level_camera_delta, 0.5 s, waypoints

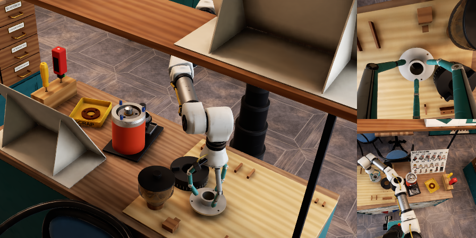R 163 1089 1118, 0 100 0, -29 0 96, 68, tips 0 -41 199, 34 20 199, -34 20 199. Base. Camera 1991, 4 58 81, 100 -6 0

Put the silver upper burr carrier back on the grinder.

R500511500500500500505t500499500i502501500m498501501 B500500500
